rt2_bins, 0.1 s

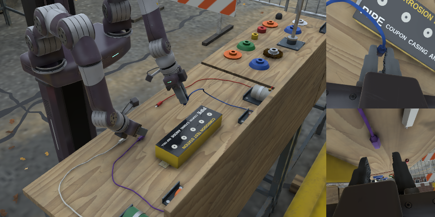R 434 -111 49, 0 71 -71, -100 -1 0, 38. L 508 70 121, 39 16 -91, 38 -92 0, 13. Base. Camera 1085 -812 863, -49 63 -60, 79 61 0

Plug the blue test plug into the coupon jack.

0 128 128 128 128 128 128 152 133 126 126 131 117 119 254 128 128 128
